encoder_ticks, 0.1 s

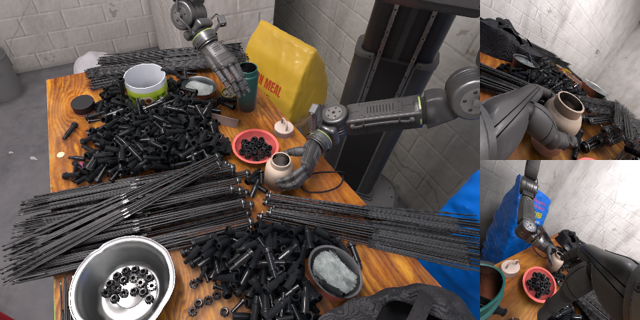R joints 24 101 -91 109 9 42 36, 219 -369 158, 5 34 -94, 53 79 31, 81, tips 12 -11 103, 17 89 104, 3 90 105, -11 90 102, -23 86 87. L joints 13 -5 -86 61 108 56 4, 356 -199 50, 47 -81 -35, -87 -50 0, 59, tips 13 -5 104, 18 -75 105, 4 -77 105, -10 -77 102, -22 -75 92. Torso joints 794. Camera 872 -88 703, -60 -24 -76, -38 92 1
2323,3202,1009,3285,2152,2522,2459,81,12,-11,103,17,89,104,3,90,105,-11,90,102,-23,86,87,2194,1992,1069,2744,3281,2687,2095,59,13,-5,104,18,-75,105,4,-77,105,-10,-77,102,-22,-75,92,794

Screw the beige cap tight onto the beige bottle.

2341,3206,1001,3413,2139,2353,2362,81,12,-11,104,17,90,104,3,90,105,-11,91,102,-24,86,87,2194,1991,1068,2742,3279,2687,2100,44,14,-53,89,17,-49,102,4,-61,103,-9,-68,102,-22,-73,92,793
